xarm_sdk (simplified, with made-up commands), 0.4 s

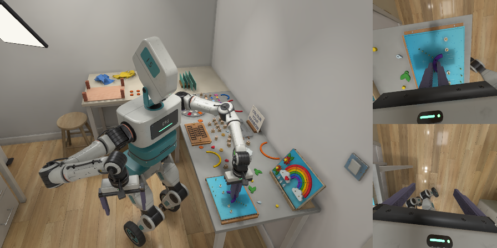R 330 -420 233, 0 0 -100, -64 -77 0, 128. L 573 55 53, 0 0 -100, -61 -80 0, 13. Base. Camera 859 -707 1064, -51 63 -59, 77 64 2
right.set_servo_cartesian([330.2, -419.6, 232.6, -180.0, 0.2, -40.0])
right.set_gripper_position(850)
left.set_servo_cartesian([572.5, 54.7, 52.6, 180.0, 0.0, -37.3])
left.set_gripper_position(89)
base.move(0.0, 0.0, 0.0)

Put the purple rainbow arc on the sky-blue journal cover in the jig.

left.set_servo_cartesian([572.4, 54.9, 40.1, 180.0, -0.1, -37.3])
left.set_gripper_position(2)
